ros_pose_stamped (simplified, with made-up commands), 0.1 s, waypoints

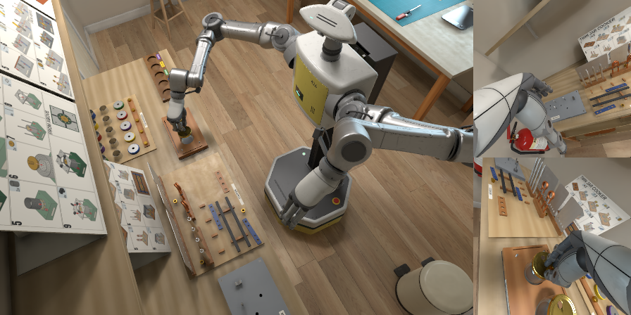R 622 -239 949, 0 0 -100, 70 72 0, 6, tips 17 38 134, 26 59 135, 6 62 135, -11 47 60. L 425 440 1286, 0 -1 -100, -97 -26 0, 104, tips 9 10 133, 25 -112 135, 6 -113 136, -11 -113 131. Base. Camera 652 682 2061, -14 -50 -85, -91 40 -8
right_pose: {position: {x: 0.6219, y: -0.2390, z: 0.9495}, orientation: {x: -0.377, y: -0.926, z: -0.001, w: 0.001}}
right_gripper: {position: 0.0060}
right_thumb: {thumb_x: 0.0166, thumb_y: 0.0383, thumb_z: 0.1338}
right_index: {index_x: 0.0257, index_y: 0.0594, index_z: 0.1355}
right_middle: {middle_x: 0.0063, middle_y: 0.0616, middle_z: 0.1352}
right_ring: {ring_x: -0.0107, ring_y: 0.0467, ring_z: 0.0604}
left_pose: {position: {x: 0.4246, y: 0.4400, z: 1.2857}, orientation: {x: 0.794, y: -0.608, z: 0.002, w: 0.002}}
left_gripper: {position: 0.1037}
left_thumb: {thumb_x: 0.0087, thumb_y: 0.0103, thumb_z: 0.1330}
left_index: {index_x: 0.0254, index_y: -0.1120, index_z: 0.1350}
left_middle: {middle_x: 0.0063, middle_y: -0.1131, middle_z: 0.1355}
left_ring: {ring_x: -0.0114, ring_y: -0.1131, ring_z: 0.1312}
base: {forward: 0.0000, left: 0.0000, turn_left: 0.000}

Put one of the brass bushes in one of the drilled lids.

right_pose: {position: {x: 0.6218, y: -0.2389, z: 0.9484}, orientation: {x: -0.377, y: -0.926, z: -0.001, w: 0.002}}
right_gripper: {position: 0.0000}
right_thumb: {thumb_x: 0.0155, thumb_y: 0.0412, thumb_z: 0.1328}
right_index: {index_x: 0.0257, index_y: 0.0584, index_z: 0.1345}
right_middle: {middle_x: 0.0063, middle_y: 0.0606, middle_z: 0.1342}
right_ring: {ring_x: -0.0110, ring_y: 0.0461, ring_z: 0.0605}
left_pose: {position: {x: 0.4247, y: 0.4401, z: 1.2855}, orientation: {x: 0.794, y: -0.608, z: 0.002, w: 0.002}}
left_thumb: {thumb_x: 0.0092, thumb_y: 0.0096, thumb_z: 0.1338}
left_index: {index_x: 0.0253, index_y: -0.1117, index_z: 0.1348}
left_middle: {middle_x: 0.0069, middle_y: -0.1124, middle_z: 0.1347}
left_ring: {ring_x: -0.0114, ring_y: -0.1133, ring_z: 0.1311}
base: {forward: -0.0005, left: 0.0006, turn_left: 0.000}
